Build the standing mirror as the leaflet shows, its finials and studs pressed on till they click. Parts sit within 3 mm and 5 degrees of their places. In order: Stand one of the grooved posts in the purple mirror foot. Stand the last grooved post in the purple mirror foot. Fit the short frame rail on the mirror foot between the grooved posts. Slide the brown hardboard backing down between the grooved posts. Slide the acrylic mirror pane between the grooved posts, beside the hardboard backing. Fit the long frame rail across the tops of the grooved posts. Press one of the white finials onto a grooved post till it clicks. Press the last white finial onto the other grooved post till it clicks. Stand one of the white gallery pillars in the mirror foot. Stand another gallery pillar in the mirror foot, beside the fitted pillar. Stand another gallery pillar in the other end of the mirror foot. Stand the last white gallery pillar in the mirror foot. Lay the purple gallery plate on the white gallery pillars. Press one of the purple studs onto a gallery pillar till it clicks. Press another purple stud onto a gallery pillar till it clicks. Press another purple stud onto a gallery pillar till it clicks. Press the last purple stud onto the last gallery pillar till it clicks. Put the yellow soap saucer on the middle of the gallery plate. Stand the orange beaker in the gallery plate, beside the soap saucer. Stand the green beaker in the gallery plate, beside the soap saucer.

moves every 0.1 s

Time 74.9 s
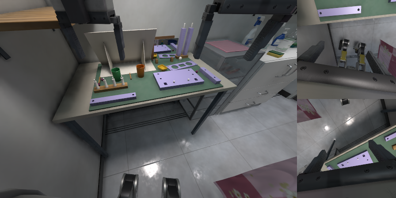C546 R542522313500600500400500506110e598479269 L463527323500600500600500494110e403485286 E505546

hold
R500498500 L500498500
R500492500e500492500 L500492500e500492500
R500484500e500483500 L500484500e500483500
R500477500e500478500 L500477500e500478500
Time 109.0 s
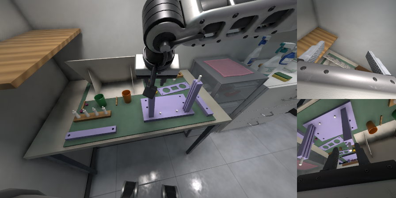C546 R503551327501588547400500501042e574495296 L453439360454545576586500551110e445462276 E505546

R511487512496519501500
R516498524496521501522
R522507534496526501500
R526512540495530501500
R526514541495531502500
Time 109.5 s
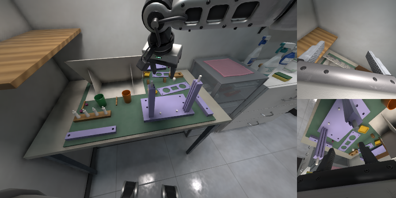C546 R513552343519592534412500547064e571496298 L453439360454545576586500551110e445462276 E505546

R526515540496532503500
R528514539497532503500
R530514537497531504500
R533516532498531504500
R536517527498531504500
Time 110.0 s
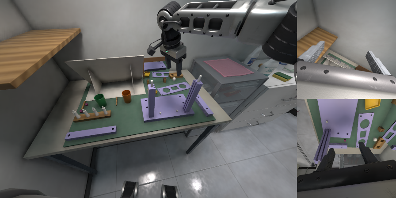C546 R529561363527595513455501589064e564506302 L453439360454545576586500551110e445462276 E505546

R540516519499531505500
R543516512500530505500
R546516504500531505500
R546516497500531505500
R546516490501531505500
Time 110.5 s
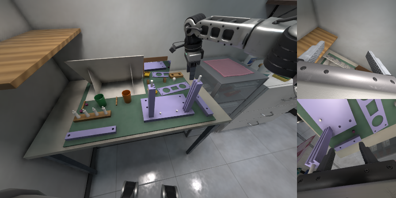C546 R554570366520598497513500599064e571513303 L453439361454545576586500551110e445462276 E505546

R545516485501532505500
R543519484502532505500
R540524485503532504500
R536530487503531504500e531510485
R531534489503530504500
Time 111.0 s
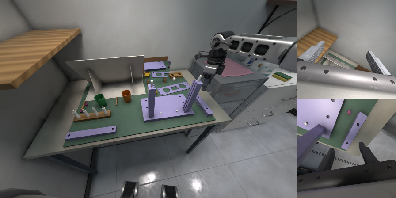C546 R576583359508599493567500574064e592518295 L453439361454545576586500551110e444462276 E505546

R524540491504531504500
R518545493504531503500
R512544496504529502500
R507541498504526501500
R503531500503520501500
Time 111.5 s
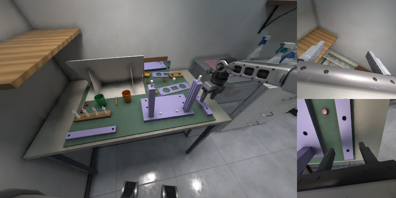C546 R584606356501600498596500529064e600529290 L453439360454545576586500551110e444462276 E505546

R501520500502513501500
R500510501502506500500
R500503500501502500500
hold
hold
R500500500
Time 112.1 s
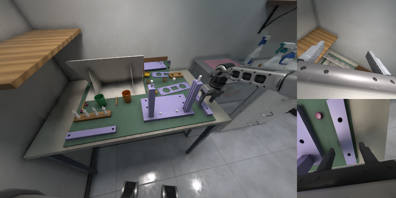C546 R584610356500600500598500520064e600532290 L453439360454545576586500551110e444462276 E505546

hold
R500506500
R500517501
R500523501
R500522501
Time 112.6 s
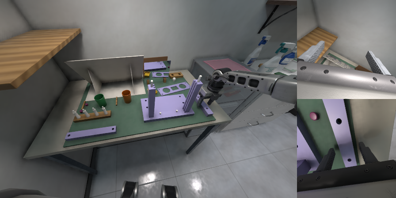C546 R584617356500600500598500520064e599535291 L453439361454545576586500551110e444462276 E505546

R500514500
R499506500
hold
hold
R501500500500500500460
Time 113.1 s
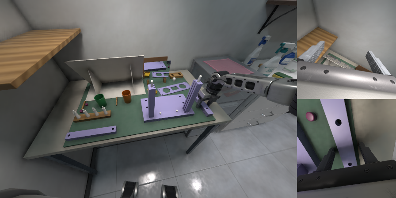C546 R583620356500600500598500521064e597537291 L453439360454545576586500551110e444462276 E505546

R501500500500500500460
R500500500500500500460
R500500500500500500490
R500500500500500500490
R500500500500500500490
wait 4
R500490500
R500478502500501500500
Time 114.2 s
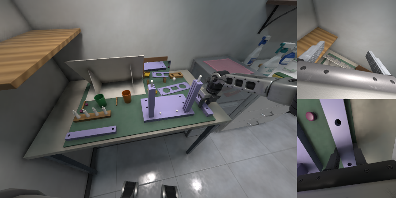C546 R584618356500600500598500521033e598536291 L453439361454545576586500551110e444462276 E505546

R500465506501503500500
R500457508501506500500
R501451510501508500500
R501449511501510500500
R500448512502511500500e496474503
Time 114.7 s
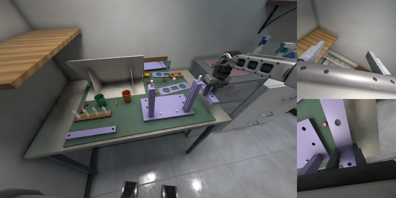C546 R584595361500600502600500508033e599526291 L453439361454545576586500551110e444462276 E505546

R499448511503511500500
R499447509503512500500
R498447506504514500500
R495448501506518499500
R491450494507521498500
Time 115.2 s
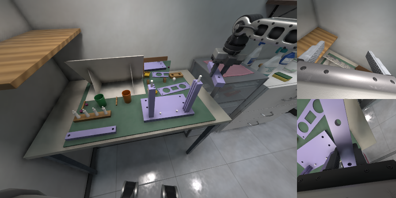C546 R583566365502600510598500482033e599512289 L453439361454545576586500551110e444462276 E505546

R483456484506525498500
R476463476505528498500
R471470470503529498500
R467475468500529499500
R463481467499529501500e492480497
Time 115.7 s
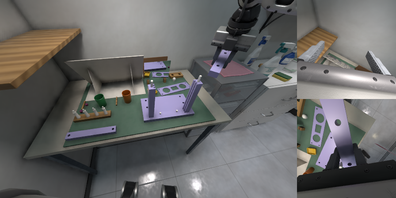C546 R570546351512598514576500435033e601500283 L453439360454545576586500551110e444462276 E505546

R460486466498528502500
R459496466498527503500
R458506469498526503500
R460520473497523504500
R462531478497519504500
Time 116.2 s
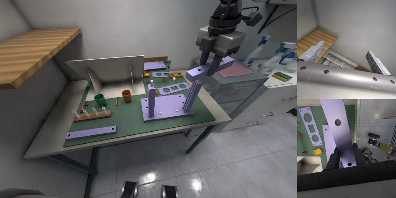C546 R548546334512599505537500407033e596494284 L453439360454545576586500551110e445462276 E505546

R467540483498514504500
R472544488499511504500
R477547492499508504500e492515513
R480549495499505504500e492517513
R483550497500503503500
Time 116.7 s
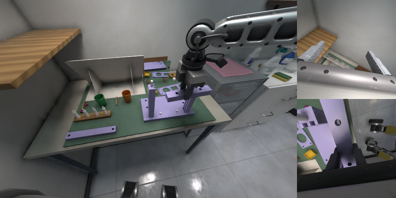C546 R533571327506600500518499402033e591502291 L453439360454545576586500551110e444462276 E505546

R485551498500502503500
R487551500500500503500
R488550501
R490547502500499502500
R492541502500499502500
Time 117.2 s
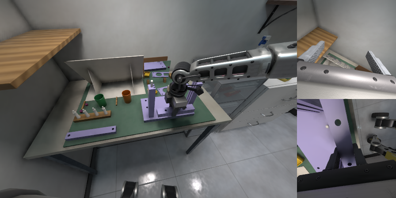C546 R526599327502600500517499402033e585516298 L453439360454546576586500551110e444462276 E505546

R495530502500499502500
R496520501
R498510501
R500503500
hold
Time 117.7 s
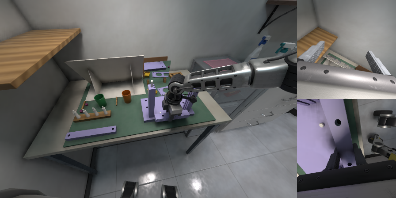C546 R524609328500600500518500402033e583522300 L453439361454545576586500551110e444462276 E505546

hold
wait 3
R500500502
R500500506
R499499510
R498499512
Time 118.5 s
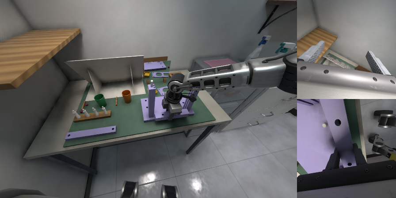C546 R524609330500600500518500402033e582523300 L453439360454545576586500551110e444462276 E505546

R497500513
R497500513
R498499512
R498499512501501500500
R498500511
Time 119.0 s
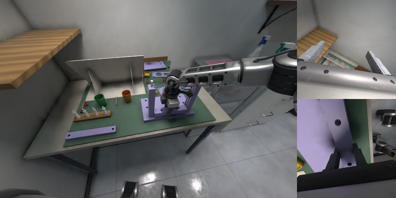C546 R523609337500600500518500402033e579524302 L453439360454545576586500551110e444462276 E505546

R499500506
hold
R500503500
R500506500
R500507500
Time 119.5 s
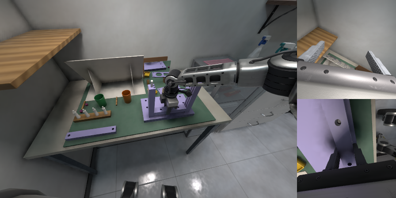C546 R523610338500600500517500402033e578526302 L453439360454545576586500551110e444462276 E505546

R500507500e497501501
R500508500
R500508500
hold
hold
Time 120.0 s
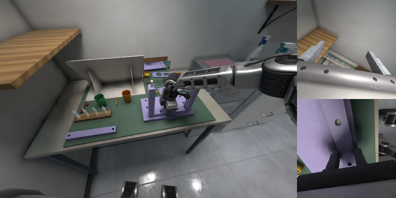C546 R523614339500600500518500402033e576527303 L453439360454545576586500551110e444462276 E505546

hold
R500501500500500500515
hold
hold
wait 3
R500494500
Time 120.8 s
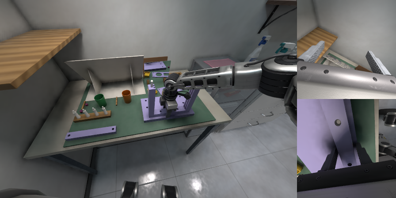C546 R523614338500600500518500402048e576527302 L453439360454545576586500551110e444462276 E505546

R500484500
R500476500
R500474500
R500473500
R501473500
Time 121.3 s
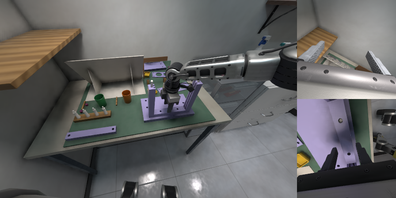C546 R523601339500600501518501402048e579521302 L453439361454545576586500551110e444462276 E505546

R501472500
R501472501
R502472502
R503470503
R505466504
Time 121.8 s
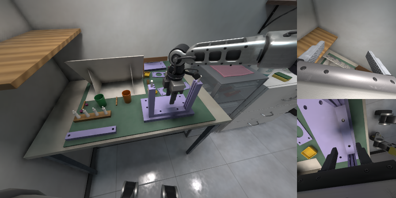C546 R524586339500600500518500402048e581513300 L453439361454545576586500551110e444462276 E505546

R508459506
R513454509
R516451512
R520452515
R523454517
